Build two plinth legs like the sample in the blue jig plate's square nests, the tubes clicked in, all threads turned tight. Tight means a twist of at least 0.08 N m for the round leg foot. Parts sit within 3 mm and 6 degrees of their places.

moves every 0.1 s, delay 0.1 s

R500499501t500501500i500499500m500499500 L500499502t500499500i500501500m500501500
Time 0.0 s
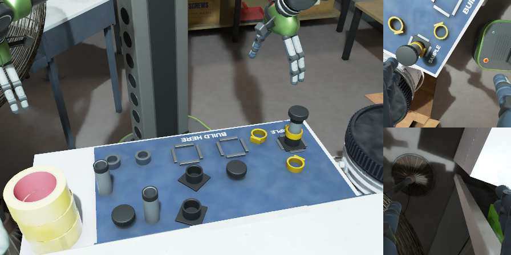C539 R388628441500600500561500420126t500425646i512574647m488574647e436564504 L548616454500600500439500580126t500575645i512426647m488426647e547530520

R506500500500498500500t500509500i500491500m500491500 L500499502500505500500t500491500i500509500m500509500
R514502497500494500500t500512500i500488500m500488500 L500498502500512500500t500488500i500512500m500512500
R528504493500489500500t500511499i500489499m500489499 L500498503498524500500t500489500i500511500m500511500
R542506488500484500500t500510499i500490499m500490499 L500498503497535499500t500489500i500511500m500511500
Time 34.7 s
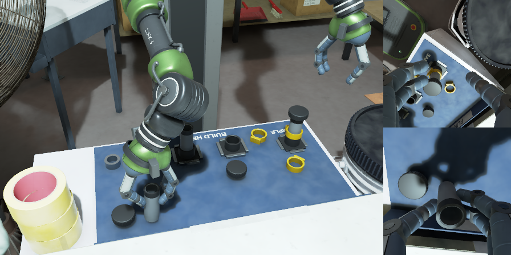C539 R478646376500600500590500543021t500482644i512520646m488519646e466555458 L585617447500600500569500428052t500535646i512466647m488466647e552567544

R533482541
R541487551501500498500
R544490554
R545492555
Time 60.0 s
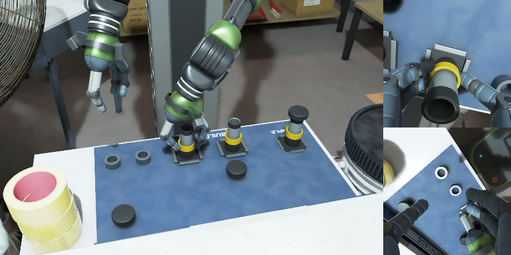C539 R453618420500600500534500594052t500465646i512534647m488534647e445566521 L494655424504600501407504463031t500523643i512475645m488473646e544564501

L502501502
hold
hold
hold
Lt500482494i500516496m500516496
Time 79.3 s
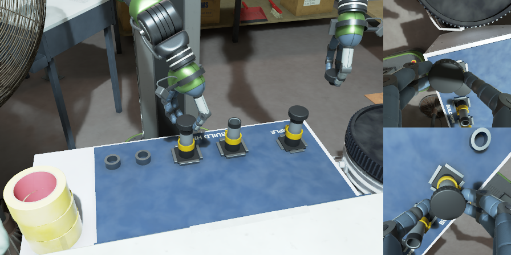C539 R495638425500600501429499571040t500471645i512528646m488528646e440565511 L585618446500600500489500401040t500529645i512472647m488472646e545566540

R500500500499506499500
hold
hold
Rt500509498
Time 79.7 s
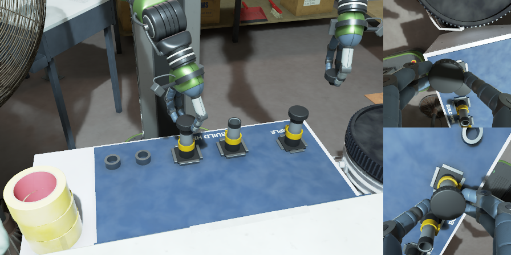C539 R495638425501600500436500577040t500471645i512528646m488528646e440565512 L585618446500600500489500401040t500529645i512472647m488472646e545566540

Rt500504499i500496499m500496499
Rt500499500i500501500m500501500
R499499501500500500500t500498500i500502500m500502500
Rt500497500i500503500m500503500
Rt500496500i500504500m500504500
Rt500494500i500506500m500505500
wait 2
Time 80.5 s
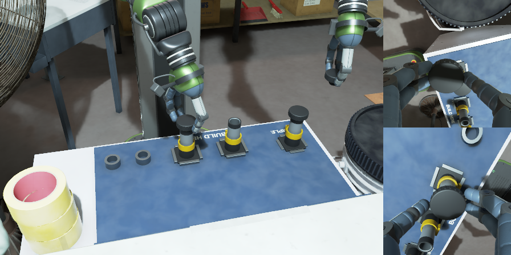C539 R495637425500600500436500577052t500465645i512534646m488534646e440565512 L585618446500600500489500401040t500529645i512472647m488472646e545566540

Rm500502500
hold
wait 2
R500499500500492500500
R500499500500481500500
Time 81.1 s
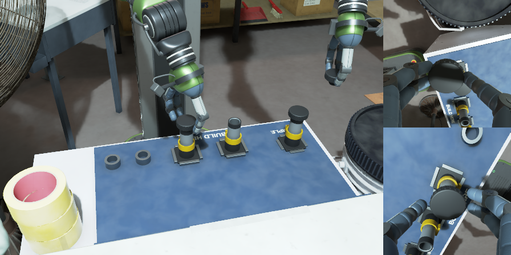C539 R495637425500600500435500576056t500463645i512536646m488536646e440565512 L585618446500600500489500401040t500529645i512472647m488472646e545566540

R500500501500465500500
R499500501500452500500
R499499501500442500500
R500499500499436499500
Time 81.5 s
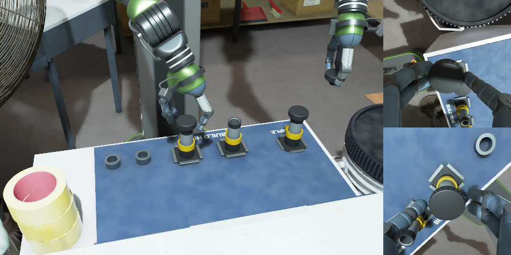C539 R495638426499600501407499536056t500463645i512536646m488536646e440564507 L585618446500600500489500401040t500529645i512472647m488472646e545566540

R500498500499433499500
R500499500500431499500
R500498501500431500500
R500499501501431500500
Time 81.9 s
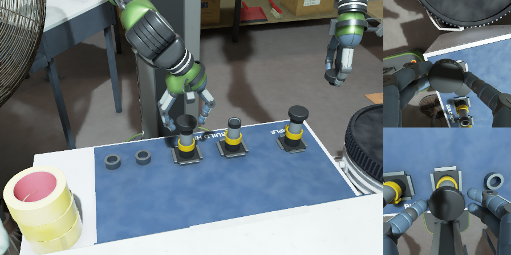C539 R495638425500600499409499459056t500463645i512536646m488536646e445560495 L585618446500600500489500401040t500529645i512472647m488472646e545566540

R499498501501432500500
R499498501501432500500
R499498502500432500500
R500499502500431500500
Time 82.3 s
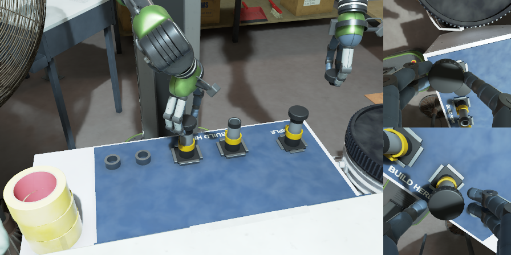C539 R495638425500600499466499406056t500463645i512536646m488536646e452552482 L585618446500600500489500401040t500529645i512472647m488472646e544566540

R499499502500431501500
R499498501501432501500
R499498502501432501500
R499498501500432500500
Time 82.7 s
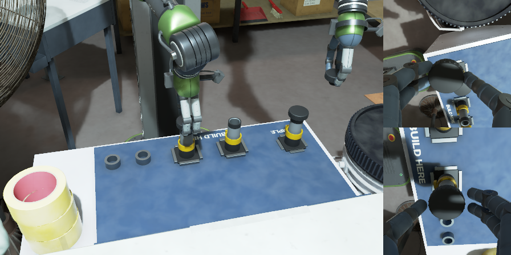C539 R495637425500600500544499410056t500463645i512536646m488536646e461546477 L585618446500600500489500401040t500529645i512472647m488472646e544566540

R499499502500432500500
R499499501500432501500
R499499501500432501500
R499499501499431501500
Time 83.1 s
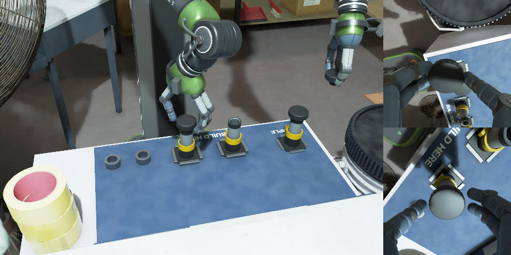C539 R495637425501600500595499469056t500463645i512536646m488536646e463550484 L585618446500600500489500401040t500529645i512472647m488472646e544566540

R498499501499431500500
R498499501499431501500
R498498501499432501500
R499499501499432501500
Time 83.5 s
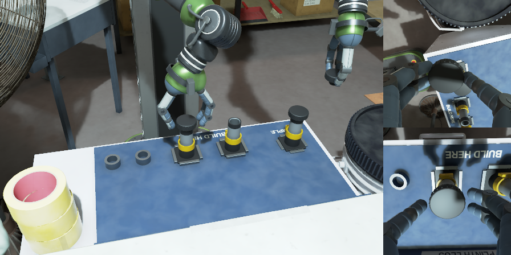C539 R495637425500600500588499548056t500463645i512536646m488536646e456558497 L585618446500600500489500401040t500529645i512472647m488472646e544566540

R499499501500432500500
R499499501500432500500
R499499501499433500500
R499499501499435499500
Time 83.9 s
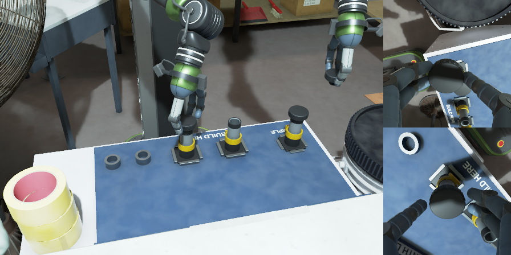C539 R495637425500600501527499596056t500463645i512536646m488536646e447563507 L585618446500600500489500401040t500529645i512472647m488472646e545566540

R499499500499440499500
R499499499499449499500
R499499499498462499500
R499499500499478499500
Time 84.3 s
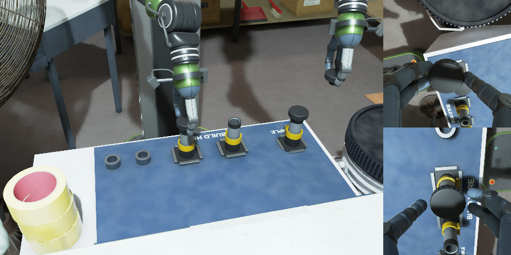C539 R495637425500600500466499594056t500463645i512536646m488536646e441565512 L585618446500600500489500401040t500529645i512472647m488472646e545566540

R499499500
hold
Rt500505500i500495500m500495500
hold
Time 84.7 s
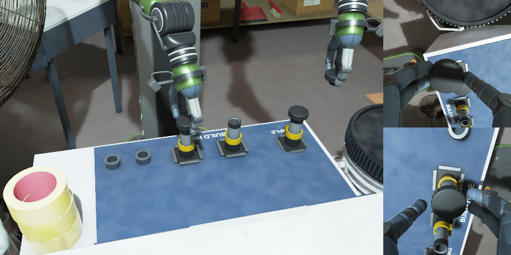C539 R495637425500600500458500591054t500464645i512535646m488535646e440565512 L585618446500600500489500401040t500529645i512472647m488472646e545566540

R499501501i500495500
Rt500504500i500495500m500496500
R499500501t500504500i500495500m500496500
Rt500504500i500495500m500496500
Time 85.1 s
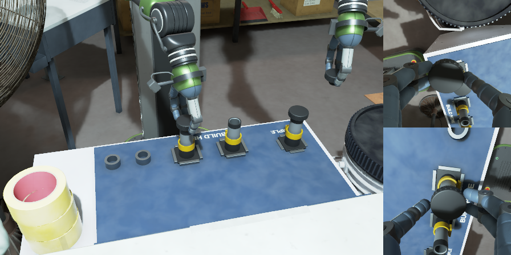C539 R495637425500600500458500591043t500469645i512529646m488530646e440565512 L585618446500600500489500401040t500529645i512472647m488472646e545566540

Rt500499500i500501500m500496500
Rt500501500i500499500m500499500
Rt500506499i500496499m500497499
Rt500511497i500492498m500494498
Rt500511497i500491498m500492498
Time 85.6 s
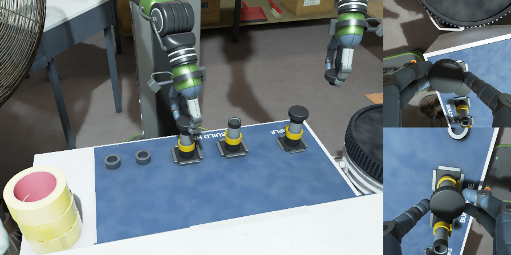C539 R495637425500600500458500591041t500471645i512528646m488529646e440565512 L585618446500600500489500401040t500529645i512472647m488472646e545566540

R500500501t500511497i500491498
R500500501500504500500t500510498m500492499
R499500501500514500500
R499500501500528500500
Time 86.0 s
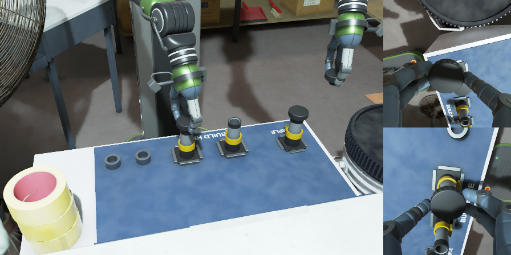C539 R495638425500600500466500594040t500471645i512528646m488528646e441565512 L585618446500600500489500401040t500529645i512472647m488472646e545566540

R499500501500543500500
R499500501500554500500
R499500501500562501500
R499500500499566501500
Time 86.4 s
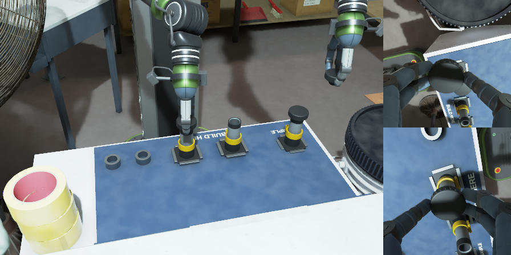C539 R495638425501600501518499598040t500471645i512528646m488528646e445564509 L585618446500600500489500401040t500529645i512472647m488472646e545566540

R500500500499568501500
R500500500499569500500
R499500501500569500500
R499500501500569500500
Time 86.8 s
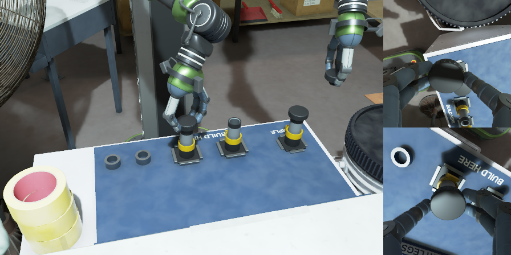C539 R495638425501600499583500556040t500471645i512528646m488528646e455559499 L585618446500600500489500401040t500529645i512472647m488472646e545566540

R499500501501569500500
R499500501501569500500
R499500501501569500500
R499500501501568500500
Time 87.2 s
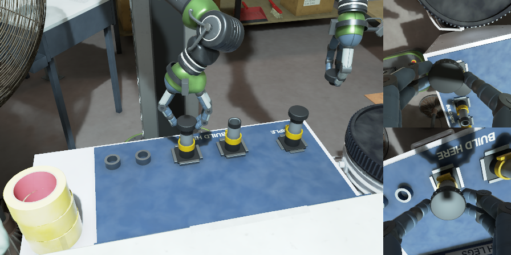C539 R495638425500600499595500469040t500471645i512528646m488528646e462551486 L585618446500600500489500401040t500529645i512472647m488472646e545566540

R499500501501568499500
R499500501501569499500
R500500501501569499500
R500500501501569499500
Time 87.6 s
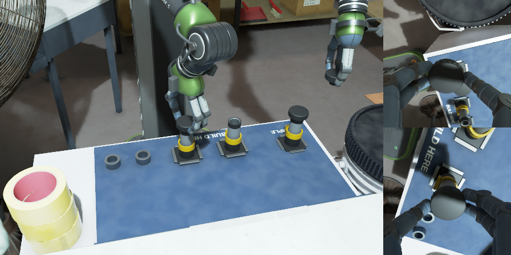C539 R495638425499600499553500415040t500471645i512528646m488528646e462546477 L585618446500600500489500401040t500529645i512472647m488472646e544566540

R500500501500569498500
R500500501500569498500
R500500501500570498500
R500500500500570498500
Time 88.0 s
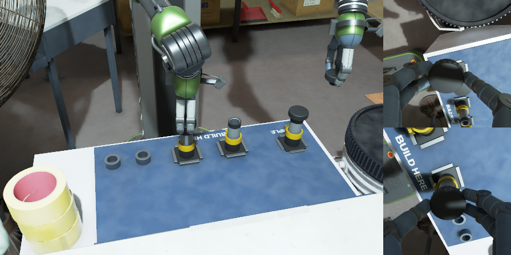C539 R495638426498600500477499403040t500471645i512528646m488528647e454551481 L585618446500600500489500401040t500529645i512472647m488472646e544566540

R500501500500570498500
R500501500499569498500
R500500500499569498500
R500500500499570498500
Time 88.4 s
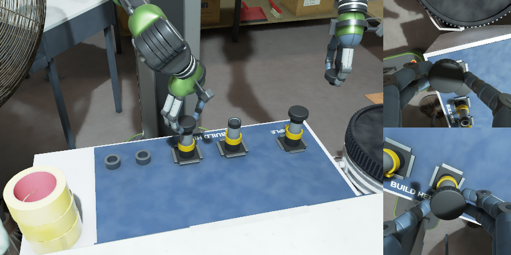C539 R495638425498600500414499449040t500471645i512528646m488528647e446558492 L585618446500600500489500401040t500529645i512472647m488472646e544566540

R500500500499570498500
R500500500499569498500
R500500500498567499500
R500500500498564499500
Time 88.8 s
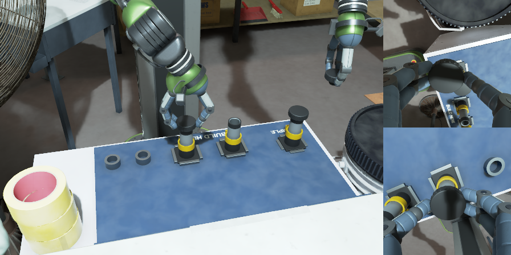C539 R495638425499600502407498536040t500471645i512528646m488528647e441563505 L585618446500600500489500401040t500529645i512472647m488472646e545566540

R500500500498555499500
R500500500498545499500
R500500500498529499500
hold
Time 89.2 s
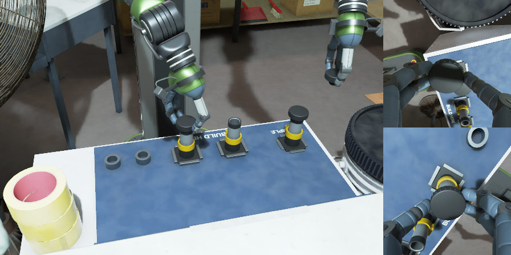C539 R495638425500600501433499574040t500471645i512528646m488528647e440565511 L585618446500600500489500401040t500529645i512472647m488472646e545566540

Rm500491498
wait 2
Rt500508499i500493499m500493499
Rt500503500i500497500m500497500
R499499500t500499500i500501500m500501500
Rt500498500i500502500m500502500
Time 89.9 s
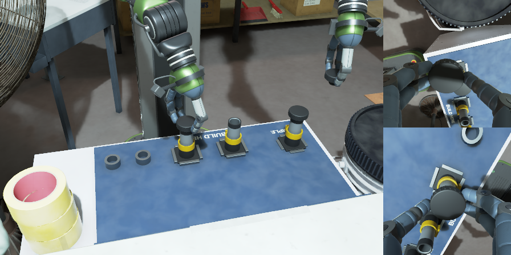C539 R495638425500600500436500577043t500469645i512529647m488529647e440565511 L585618446500600500489500401040t500529645i512472647m488472646e545566540

Rt500497500i500503500m500503500
R500499500t500496500i500504500m500504500
Rt500495500i500506500m500506500
hold
Rt500497500
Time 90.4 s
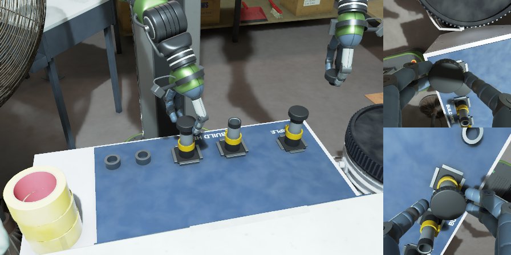C539 R495638425500600500436500577054t500464645i512535647m488535647e440565511 L585618446500600500489500401040t500529645i512472647m488472646e545566540

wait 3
R499499501500499500500
R499499501500490500500
R499499501500478500500
R499500501500462500500
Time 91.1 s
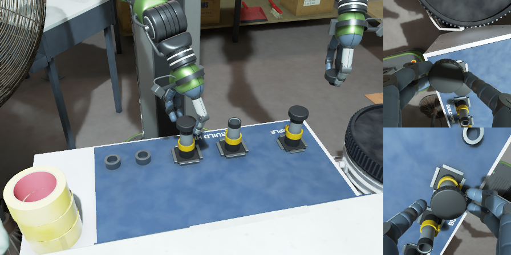C539 R495638425500600500432500573056t500463645i512536647m488536647e440565511 L585618446500600500489500401040t500529645i512472647m488472646e545566540

R500500501500450500500
R500499501500441499500
R500499500500435499500
R500498500500432499500
